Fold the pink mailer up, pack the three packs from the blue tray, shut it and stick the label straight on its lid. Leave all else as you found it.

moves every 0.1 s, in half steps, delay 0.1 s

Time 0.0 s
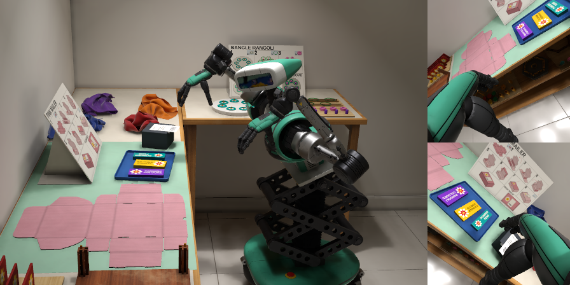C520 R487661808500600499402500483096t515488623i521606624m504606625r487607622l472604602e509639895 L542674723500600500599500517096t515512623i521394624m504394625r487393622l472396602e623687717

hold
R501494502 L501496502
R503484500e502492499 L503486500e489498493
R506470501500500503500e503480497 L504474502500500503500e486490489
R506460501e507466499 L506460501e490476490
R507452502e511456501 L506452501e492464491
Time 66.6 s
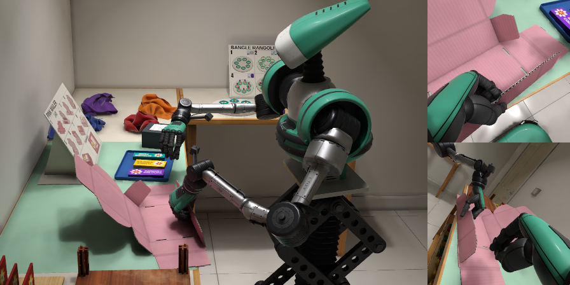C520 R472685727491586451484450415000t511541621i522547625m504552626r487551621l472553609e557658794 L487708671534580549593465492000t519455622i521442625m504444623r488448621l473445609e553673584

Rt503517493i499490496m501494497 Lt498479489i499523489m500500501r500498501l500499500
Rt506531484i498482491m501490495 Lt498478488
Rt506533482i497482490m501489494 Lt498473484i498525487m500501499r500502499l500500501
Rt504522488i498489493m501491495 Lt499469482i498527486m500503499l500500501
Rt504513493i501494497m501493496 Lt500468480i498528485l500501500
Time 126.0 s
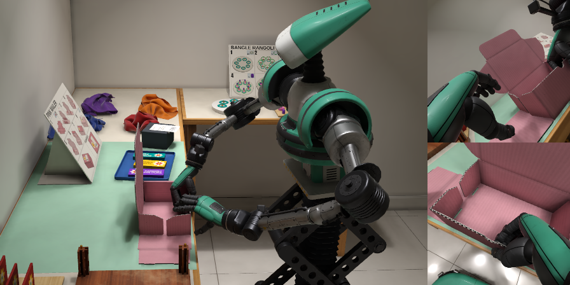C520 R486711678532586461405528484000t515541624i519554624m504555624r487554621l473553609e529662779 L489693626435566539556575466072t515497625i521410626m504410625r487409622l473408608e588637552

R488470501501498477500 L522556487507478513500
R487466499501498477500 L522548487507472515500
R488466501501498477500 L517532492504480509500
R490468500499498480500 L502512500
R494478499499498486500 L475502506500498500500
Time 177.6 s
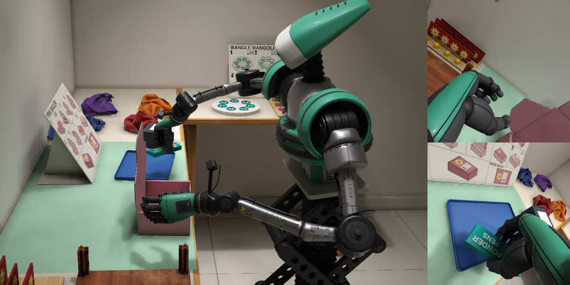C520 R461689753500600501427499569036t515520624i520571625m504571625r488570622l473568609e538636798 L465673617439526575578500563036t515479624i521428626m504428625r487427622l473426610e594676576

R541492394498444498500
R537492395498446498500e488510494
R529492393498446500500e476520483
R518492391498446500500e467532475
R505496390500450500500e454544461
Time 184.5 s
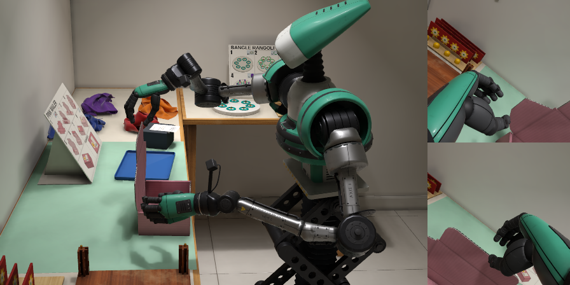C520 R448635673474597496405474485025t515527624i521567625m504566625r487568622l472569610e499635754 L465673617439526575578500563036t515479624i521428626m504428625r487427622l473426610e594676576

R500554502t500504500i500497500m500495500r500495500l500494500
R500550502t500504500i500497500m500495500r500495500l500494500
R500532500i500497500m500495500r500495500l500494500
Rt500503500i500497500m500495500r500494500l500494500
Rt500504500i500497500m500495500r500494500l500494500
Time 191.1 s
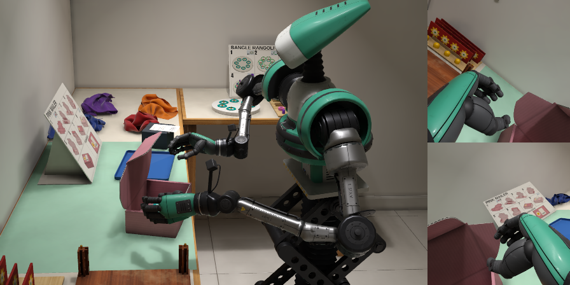C520 R474675713421531448439463570037t515521624i521573625m504572625r487572622l472575610e541643797 L465673617439526575578500563036t515479624i521428626m504428625r487427622l473426610e594676576

R497498515490498494500e538498512
R499500513490498494500e543506511
R498496511489498496500e547510510
R497500515488498494500e553514506
R496498517488498494500e563518504
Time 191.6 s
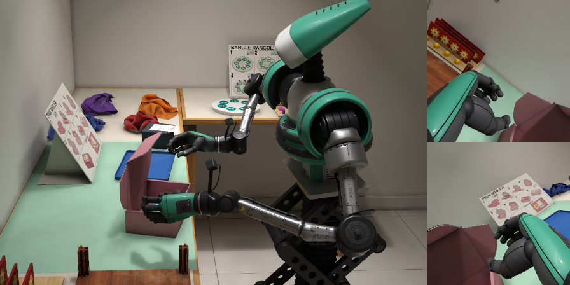C520 R473675716423530443436473572037t515521624i521573625m504572625r487572622l472575610e550643800 L465673617439526575578500563036t515479624i521428626m504428625r487427622l473426610e594676576

R497498523486498493500e574520499
R496496528486500493500e576518499
R497496530486500493500e565510497
R496496528484500491500e555504498
R496498526484498491500e551502497
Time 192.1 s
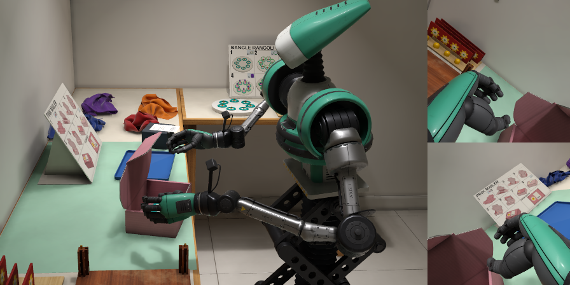C520 R472674721426528439434486573037t515521624i521573625m504572625r487572622l472575610e566646801 L465673617439526575578500563036t515479624i521428626m504428625r487427622l473426610e594676576

R496498526484498491500e548502493
R497498523486500493500e539504493
R499496515491500496500
hold
hold
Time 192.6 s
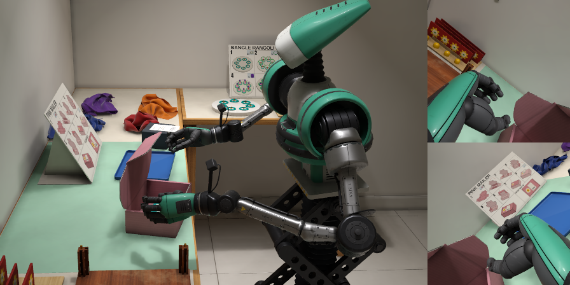C520 R471674726429526434432500573037t515521624i521573625m504572625r487572622l472575610e577647800 L465673617439526575578500563036t515479624i521428626m504428625r487427622l473426610e594676576

hold
R500500500
hold
hold
R500502500
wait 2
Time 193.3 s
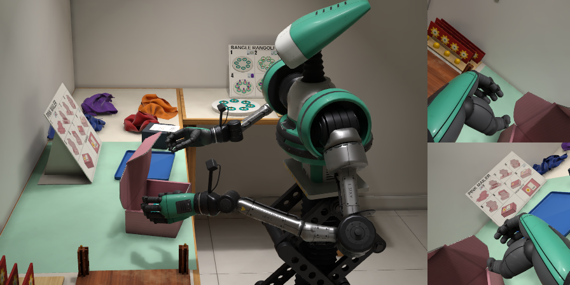C520 R471674726429526434432500573037t515521624i521573625m504572625r487572622l472575610e577647800 L465673617439526575578500563036t515479624i521428626m504428625r487427622l473426610e594676576

hold
R469492501500494500500e483510498 L468494513500502500500
R436484500500488500500e465518498 L434490525500506500500
R414478501500486500500e448520498 L413488532500508500500
R418478502500486500500e450516497 L413490530500508500500
R449484501500490500500e467508499 L417488531500506500500
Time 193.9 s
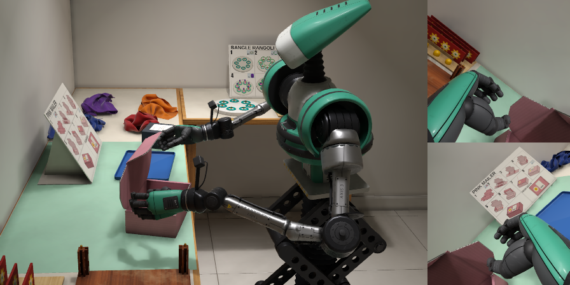C520 R461672726433526430428500569037t515521624i521573625m504572625r487572622l472575610e571650800 L454671621442526577580500560036t515479624i521428626m504428625r487427622l473426610e582676576

R482492502e487502499 L422486528500506500500
L451490519
L481494506
L498500500
hold
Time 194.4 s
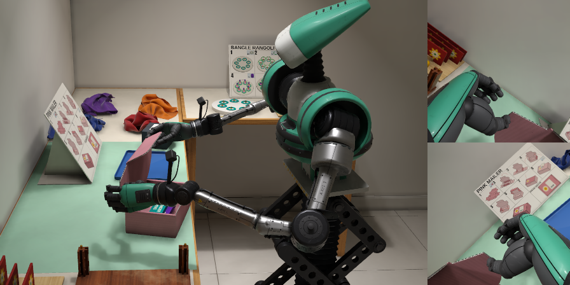C520 R455670726437526427425500566037t515521624i521573625m504572625r487572622l472575610e567651799 L439669626445526579582500557036t515479624i521428626m504428625r487427622l473426610e566674578

hold
R497498480t500504500i500495500m500496500r500495500l500496500e490518492 L506500519t500495500i500506500m500505500r500505500l500504500
R494498458e479540480 L515500540500498500500
R490498447t500504500i500495500m500496500r500495500l500496500e476558469 L516500552t500495500i500507500m500505500r500505500
R490498449t500504500i500495500m500496500r500495500l500495500e479560464 L511500549t500495500i500507500m500505500r500505500l500505500
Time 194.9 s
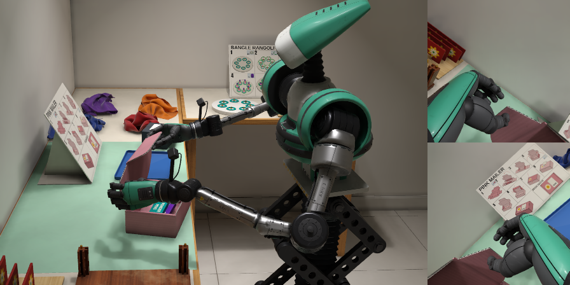C520 R454670720436526427425500566030t516524624i521568625m504569625r487568622l472572610e565654797 L441669630444526579582500558027t515475624i521433626m504432625r487432622l473429610e566677581

R492498467t499504500i500495500m500496500r500495500l500495500e488540474 L505498532t500495500i500506500m500505500r500505500
Rt499504500i500495500m500496500r500495500l500495500 Lt500495500i500507500m500505500r500505500l500505500
Rt500504500i500495500m500496500r500501500l500494500 L502498502t500496500i500507500m500505500r500499500l500506500
R502500500t500504500i500495500m500496500l500494500 Lt500495500i500507500m500505500l500506500
Rt500504500i500494500m500496500l500494500 Lt500495500i500506499m500505500l500506500
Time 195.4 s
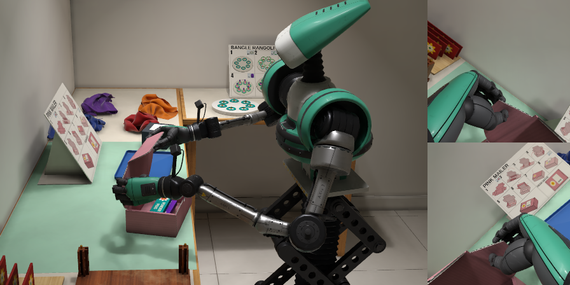C520 R453670715436526427425500566017t515530624i521561626m504563625r487564622l472564610e562662792 L442669636444526579581500558012t515468625i521443626m504439625r487436622l473437610e566680587

Rt500504500i500494500m500496500l500499500 Lt500495500i500501499m500505500l500506500
Rt500504500i500494500m500496500 Lt500500499m500506500l500506500
Rt500504500i500494499m500496500 Lt500495498i500505499m500502499r500501500l500508499
Rt500504500m500495500 Lt501485495i499511497m500503497r501502499
Rt500499500i500497500m500495500 Lt503476491i499514495m500505496r501503499
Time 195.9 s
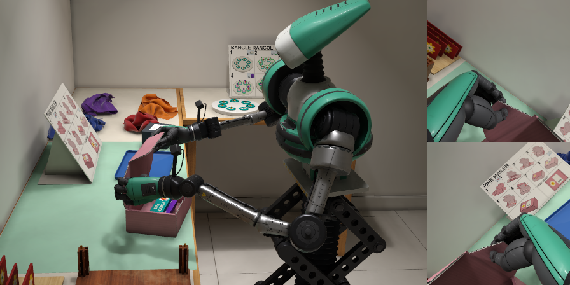C520 R453670715436526427425500566004t515535625i521552625m504556625r487565622l472562610e562662792 L442669636444526579582500558005t515465624i521447626m504444625r487435621l472448609e566680587

Rt500499500i499500500m500495500 Lt503474490i499514494m500506497r500503499
R500500500t500506498i499497498m500500499r500499500l500498499
Rt501517495i499492496m501499498r500498499 Lm500506497
Rt502523492i500492496m501498498 Lm501507497
Ri500493496r500498499
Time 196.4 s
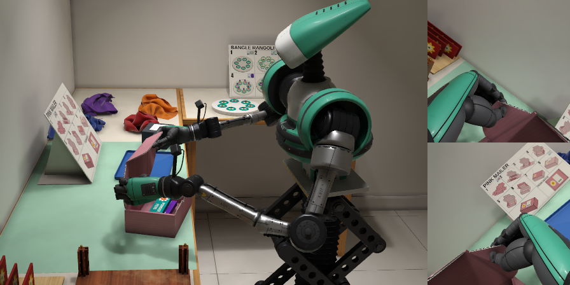C520 R453670715437526427425501566002t515534625i521550625m504553624r487564621l472560609e562662792 L442669636444526579582500558000t515462624i521448625m504444625r487437621l473449609e566680586

Rt502524491i499492496m500497499
Rt503526490i499491495
R499500496502516502500t503528488i499490495m500497499r500499500 L512500497500490500500
R501502485502540502500i499490495 L534502494500472500500
R502502473500550500500t503528488e481602402 L552502494500456500500e573566611
